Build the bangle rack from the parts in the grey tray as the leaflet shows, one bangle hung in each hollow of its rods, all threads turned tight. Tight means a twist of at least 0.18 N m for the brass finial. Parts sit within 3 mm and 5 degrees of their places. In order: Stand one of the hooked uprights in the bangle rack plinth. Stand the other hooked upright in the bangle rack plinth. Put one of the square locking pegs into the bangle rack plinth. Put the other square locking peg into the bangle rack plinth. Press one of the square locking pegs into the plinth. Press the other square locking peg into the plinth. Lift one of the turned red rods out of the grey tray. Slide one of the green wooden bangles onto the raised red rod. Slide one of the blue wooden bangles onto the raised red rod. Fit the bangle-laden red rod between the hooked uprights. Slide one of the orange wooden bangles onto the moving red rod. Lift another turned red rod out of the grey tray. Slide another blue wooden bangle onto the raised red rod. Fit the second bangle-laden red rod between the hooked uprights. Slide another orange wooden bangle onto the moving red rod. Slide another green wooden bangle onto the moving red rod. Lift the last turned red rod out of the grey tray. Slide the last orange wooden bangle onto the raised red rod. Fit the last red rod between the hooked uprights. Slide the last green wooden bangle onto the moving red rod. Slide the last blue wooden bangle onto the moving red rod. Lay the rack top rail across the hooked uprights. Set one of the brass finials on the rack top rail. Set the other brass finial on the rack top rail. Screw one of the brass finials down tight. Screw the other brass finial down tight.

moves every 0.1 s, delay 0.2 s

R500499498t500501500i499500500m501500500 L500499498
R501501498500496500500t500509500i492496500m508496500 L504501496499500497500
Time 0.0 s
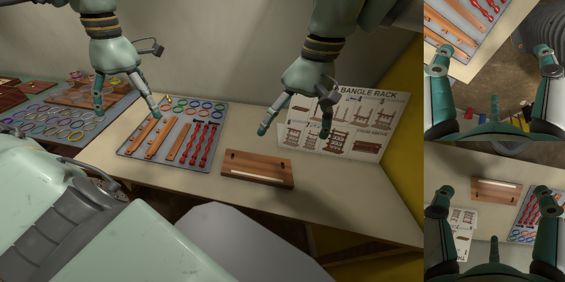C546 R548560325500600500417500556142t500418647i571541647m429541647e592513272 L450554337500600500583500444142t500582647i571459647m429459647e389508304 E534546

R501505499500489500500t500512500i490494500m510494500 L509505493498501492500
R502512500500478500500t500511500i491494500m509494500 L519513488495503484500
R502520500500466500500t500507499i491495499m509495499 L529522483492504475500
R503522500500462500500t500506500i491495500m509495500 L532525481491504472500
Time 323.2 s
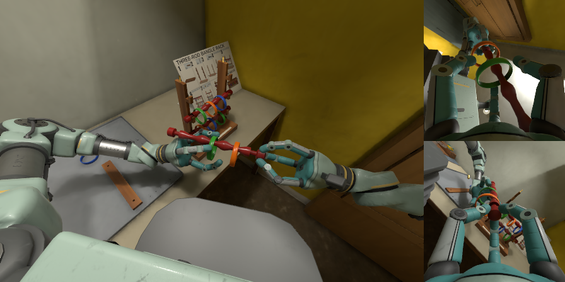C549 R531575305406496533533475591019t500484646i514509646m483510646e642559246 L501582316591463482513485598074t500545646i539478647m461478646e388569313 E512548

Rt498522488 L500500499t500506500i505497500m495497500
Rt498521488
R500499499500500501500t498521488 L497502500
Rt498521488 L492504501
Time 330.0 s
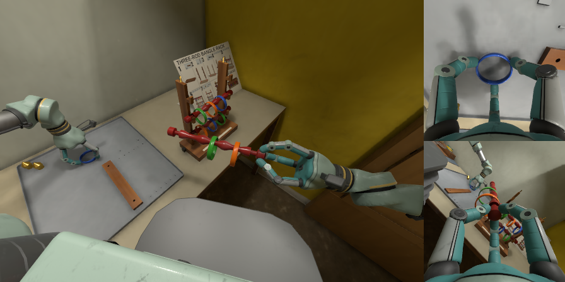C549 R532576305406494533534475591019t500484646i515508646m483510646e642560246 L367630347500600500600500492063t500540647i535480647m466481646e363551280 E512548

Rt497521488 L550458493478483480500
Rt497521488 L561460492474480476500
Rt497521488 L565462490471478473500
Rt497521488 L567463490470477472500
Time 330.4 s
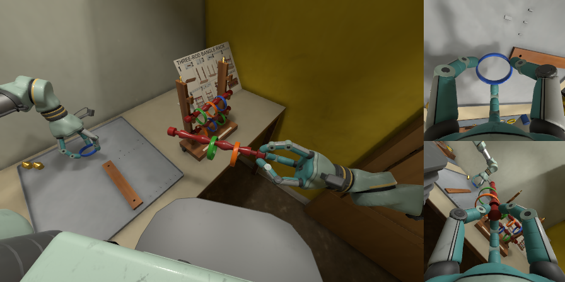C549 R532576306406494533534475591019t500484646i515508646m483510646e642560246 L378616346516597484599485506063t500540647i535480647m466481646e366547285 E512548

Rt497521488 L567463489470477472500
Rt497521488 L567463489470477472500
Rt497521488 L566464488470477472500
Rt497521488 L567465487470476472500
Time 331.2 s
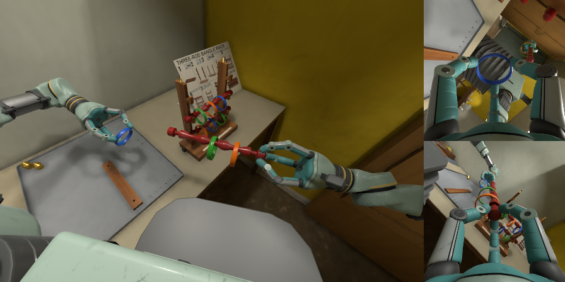C549 R532576305406494533534475591019t500484646i515508646m483510646e642560246 L428589338584537461552462576063t500540647i535480647m466481646e369551292 E512548

Rt497521488 L555478486481484483500
Rt497521488 L542486488488490490500
Rt497521488 L527494491494494495500
Rt497521488 L514498495
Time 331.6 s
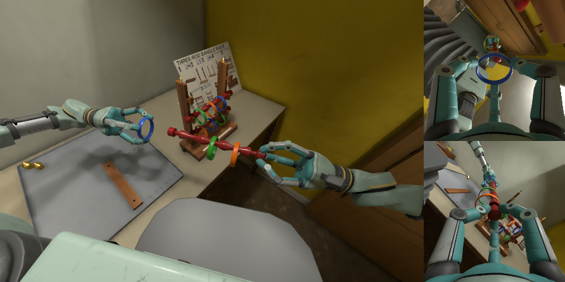C549 R532576305406494533534475591019t500484646i515508646m483510646e642560246 L450578334597501477523477595063t500540647i535480647m466481646e366554286 E512548

Rt497521488 L505499497
Rt497521488
Rt497521488
Rt497521488
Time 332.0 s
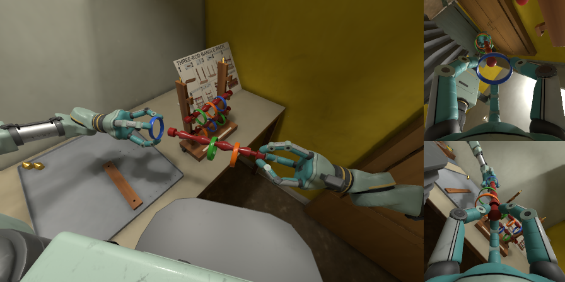C549 R532576305406494533534475591019t500484646i515508646m483510646e642560246 L457577332598495482517482597063t500540647i535480647m466481646e366555286 E512548

Rt497521488
Rt497521488
Rt497521488
Rt497521488 L500500499
Rt497521488
Rt497521488
Rt497521488
Rt497521488
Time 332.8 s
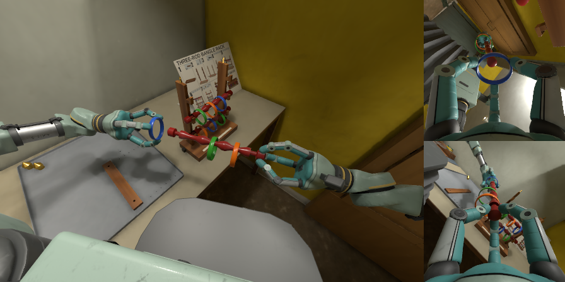C549 R532576305406494533534475591019t500484646i515508646m483510646e642560246 L457577332598495482517482597063t500540647i535480647m466481646e366555285 E512548

Rt497521488 L501498498
Rt497521488 L506498496
Rt497521488 L512498494
Rt497521488 L524499490
Rt497521488 L535499487
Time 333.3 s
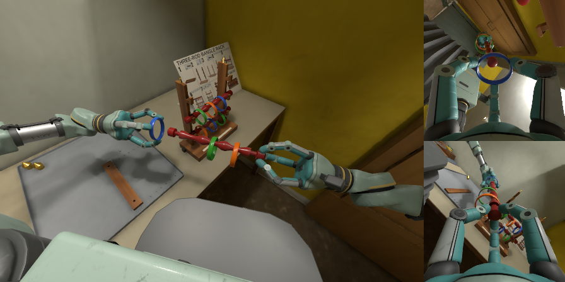C549 R532576305406494533534475591019t500484646i515508646m483510646e642560246 L458577331598495482517482597063t500540647i535480647m466481646e366555285 E512548

Rt497521488 L542499484
Rt497521488 L544500483501501501500e510499520
Rt497521488 L540502484501503502500
Rt497521488 L535505487501505503500
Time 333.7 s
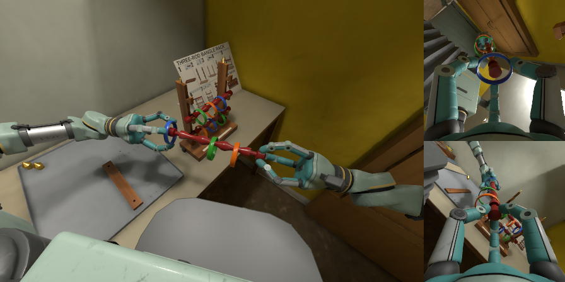C549 R532576305406494533534475591019t500484646i515508646m483510646e642560246 L470577327598495482517482597063t500540647i535480647m466481646e367555288 E512548

Rt497521488 L528506490501506503500
Rt497521488 L521507493501507503500
Rt497521488i472486479 L513507495
Rt497521488 L507506497500503502500
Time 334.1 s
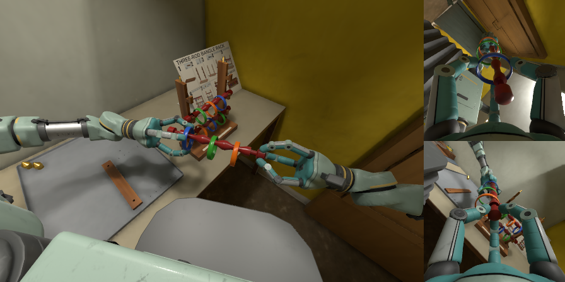C549 R532575305406494533534475591019t500484646i515508646m483510646e642560246 L482579323597498476523481595063t500540647i535480647m466481646e372554296 E512548

Rt497521488m529482479 L502504498
Rt497521488 L500502499
Rt497521488
Rt497521488 L500500499
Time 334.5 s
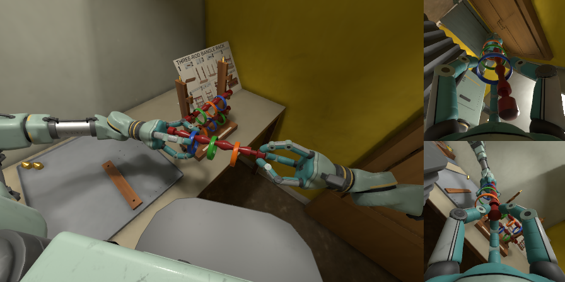C549 R532575305406494533534475591019t500484646i514509646m483510646e642560246 L485581322596501472527482594063t500540647i535480647m466481646e375555300 E512548

Rt497521488
Rt497521488
Rt497521488
Rt497521488 Lt500493498i490505498m508505498
Rt497521488 Lt500497499i496502499m504502499
Rt497521488 Lt500501500i501500500m499500500
Rt497521488i472485479 Lt500502500i502499500m499499500
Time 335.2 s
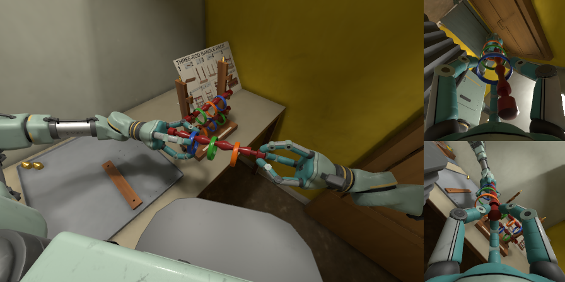C549 R532575305406495533534475591019t500484646i514509646m483510646e642560246 L485582322596501472527482594063t500539646i535480647m466481646e375555300 E512548

Rt497521488 Lt500503500i503499500m498498500
Rt497521488 Lt500504500i503498500m497498500
Rt497521488 Lt500509500i507496500m492495500
Rt497521488
Rt497521488m530482479 Li505497500
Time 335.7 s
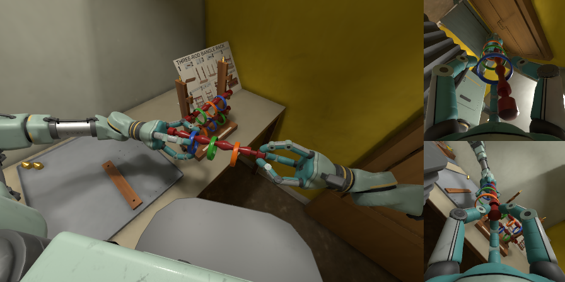C549 R532575305406495533534475591019t500484646i514509646m483510646e642560246 L485582322596501472527482594070t500543646i538479647m464479646e375555300 E512548

Rt497521488 L497499500
Rt497521488 L492499501
Rt497521488 L479499505
Rt497521488 L466499510
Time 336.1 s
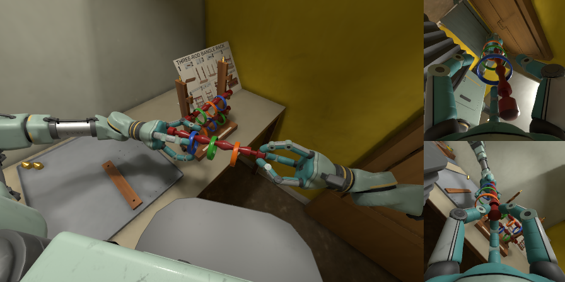C549 R532575305406494533534475591019t500484646i514509646m483510646e642560246 L485582322596501472527482594085t500551646i544475647m457475646e375555300 E512548

Rt497521488 L453499514
Rt497521488 L445498516e489495484
Rt497521488 L450498514e492496487
Rt497521488 L461498510
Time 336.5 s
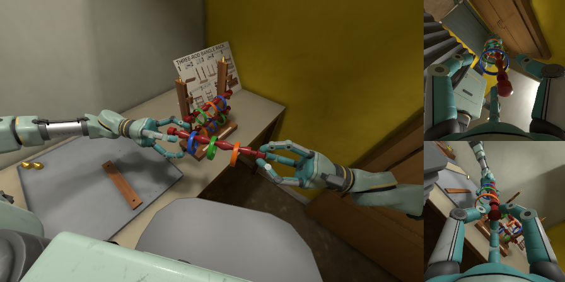C549 R532575305406494533534475591019t500484646i514509646m483510646e642560246 L474582325596501472527482594085t500551646i544475647m457475646e371555295 E512548

Rt497521488 L478499505
Rt497521488 L490498502
Rt497521488
Rt497521488
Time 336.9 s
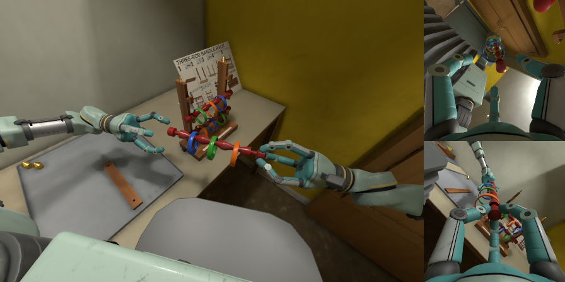C549 R532575305406495533534475591019t500484646i514509646m483510646e642560246 L459581330596501473527482594085t500551646i544475647m457475646e368554291 E512548

Rt497521488
Rt497521488
Rt497521488
Rt497521488
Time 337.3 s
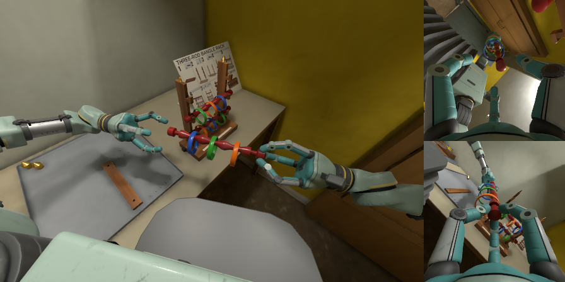C549 R532575305406494533534475591019t500484646i514509646m483510646e642560246 L458581330596501472527482594085t500551646i544475647m457475646e368554290 E512548

Rt497521488 B502496507
Rt497521488 B506488523
Rt497521488 B512480540
Rt497521488 B514476548
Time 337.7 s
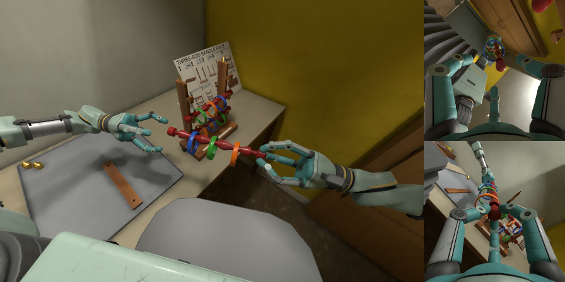C549 R532575305406495533534475591019t500484646i514509646m483510646e643560246 L459581330596500472527482594085t500551646i544475647m457475646e369554291 E512548

Rt497521488 B513478544
Rt497521488 B509485530
Rt497521488 B505493515
Rt497521488 B505494517
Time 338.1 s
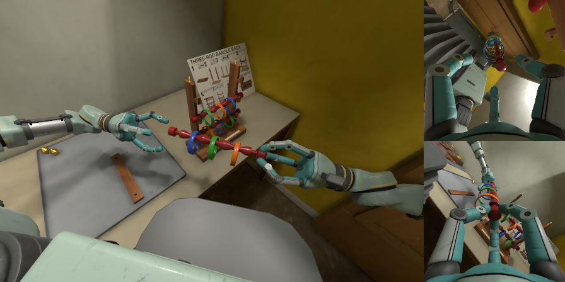C549 R532576306406494534534475591019t500484646i514509646m483510646e641560246 L459581330596501472527482594085t500551646i544475647m457475646e368554291 E512548

Rt497521488 B510489532
Rt497521488 B516484547
Rt497521488 L506499502 B517482549
Rt497521488 B514485539
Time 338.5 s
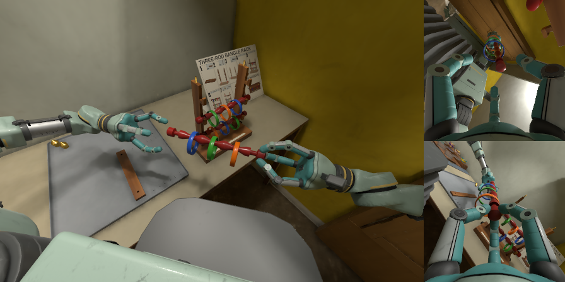C548 R532575305406495533534474591019t500484646i514509646m483510646e644560247 L459581330596500472527481594085t500551646i544475647m457475646e370554291 E512548

Rt497521488 B508492520
Rt497521488 B505495513
Rt497521488 B507491524
Rt497521488 B512484541
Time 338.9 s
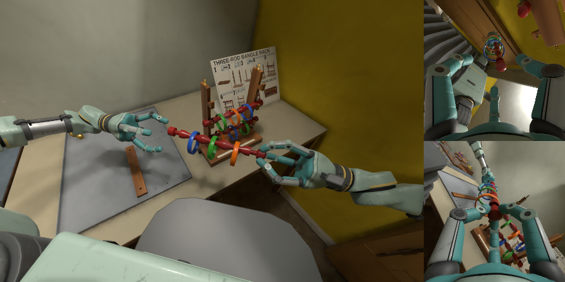C549 R531576305406494533534475591019t500484646i514509646m483510646e640560245 L458581330596501472527482595085t500551646i544475647m457475646e366553289 E512548

Rt497521488 B515481549
Rt497521488 B515482544
Rt497521488 B511487530
Rt497521488 B505493515
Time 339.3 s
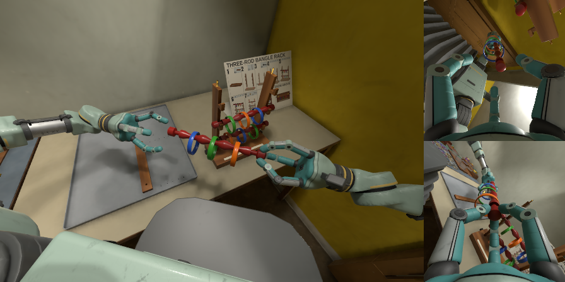C548 R532575306406495533534474591019t500484646i514509646m483510646e643560247 L459581331596500472527482594085t500551646i544475647m457475646e370554292 E512548

Rt497521488 B504493517
Rt497521488m530483479 B508487532
Rt497521488 B513481546
Rt497521488 B514480547
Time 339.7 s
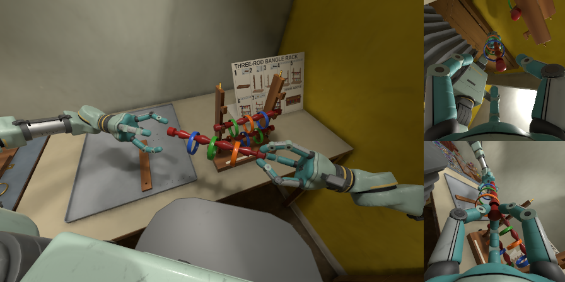C549 R532575305406494533534475591019t500484646i514509646m483510646e642560245 L458581330596501472527482594085t500551646i544475647m457475646e368554290 E512548

Rt497521488 B512484536
Rt497521488 B506491519
Rt497521488 B505494514
Rt497521488 B510491526
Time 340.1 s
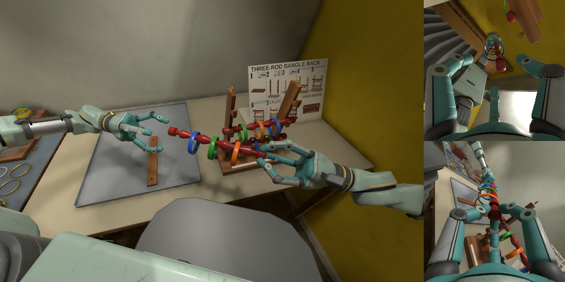C549 R532576306406494534534475591019t500484646i514508646m483510646e641560246 L459581330596501472528482594085t500551646i544475647m457475646e367553290 E512548

Rt497521488m530482479 B517485542
Rt497521488 B520482549
Rt497521488 B519483543
Rt497521488 B512488528
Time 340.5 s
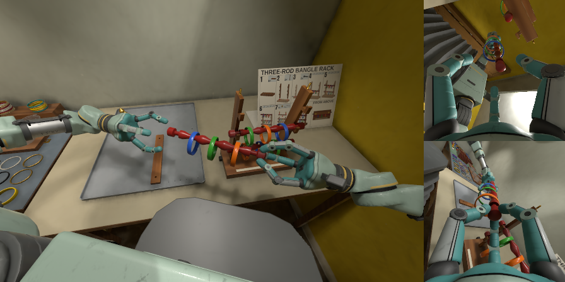C548 R532575306406495533534474591019t500484646i514508646m483510646e644560247 L459581331596500472527481594085t500551646i544475647m457475646e370554292 E512548

Rt497521488
Rt497521488
Rt497521488
Rt497521488
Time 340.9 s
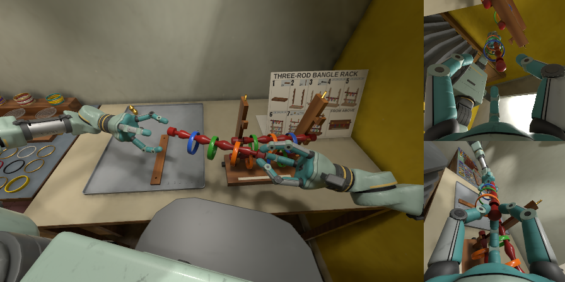C549 R531576305406494533534475591019t500484646i514508646m483510646e640560244 L458581329596501472527482595085t500551646i544475647m457475646e366553289 E512548

Rt497521488
Rt497521488
Rt497521488
Rt497521488
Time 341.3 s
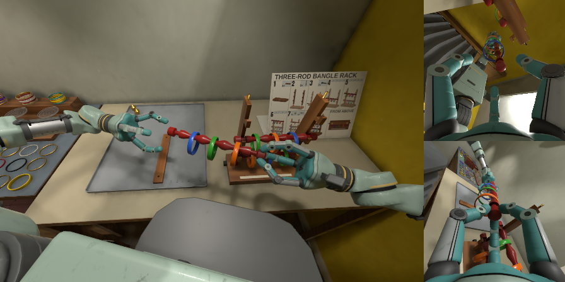C549 R532575306406495533534475591019t500484646i514508646m483510646e643560246 L459581330596500472527482594085t500551646i544475647m457475646e369554291 E512548

Rt497521488
Rt497521488
Rt497521488
Rt497521488
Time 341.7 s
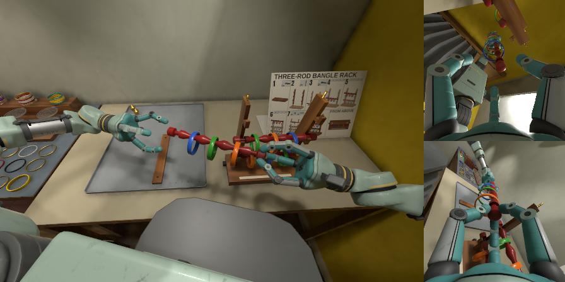C549 R532575305406494533534475591019t500484646i514508646m483510646e642560246 L459581330596501472527482594085t500551646i544475647m457475646e368554290 E512548

Rt497521488
Rt497521488
R501498498t497521488
R504497499t497521488
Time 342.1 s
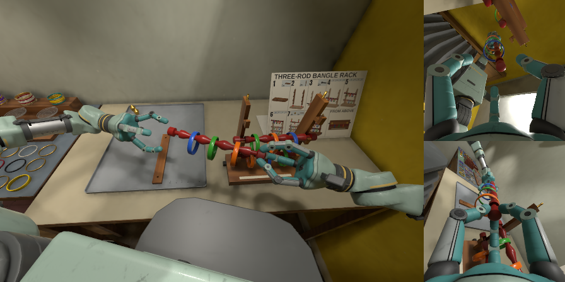C549 R532575305406494533534475591019t500484646i514508646m483510646e642560246 L459581330596501472527482594085t500551646i544475647m457475646e368554290 E512548

R509496500500498500500t497521488
R515495502500497500500t497521488
R521493503500495500500t497521488
R528491505500494501500t497521488
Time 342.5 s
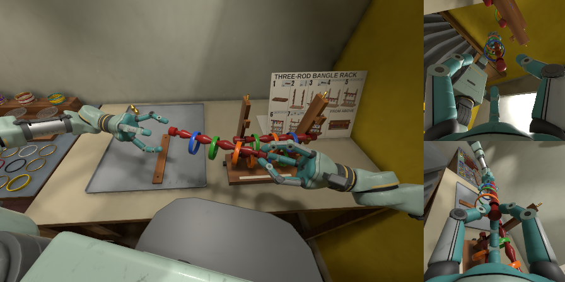C549 R533575306406495533533475591019t500484646i514508646m483510646e642558245 L459581330596501472527482594085t500551646i544475647m457475646e368554291 E512548

R534490505500493501500t497521488
R539489506501492500500t497521488
R541488506501491500500t497521488
R541487506500491500500t497521488
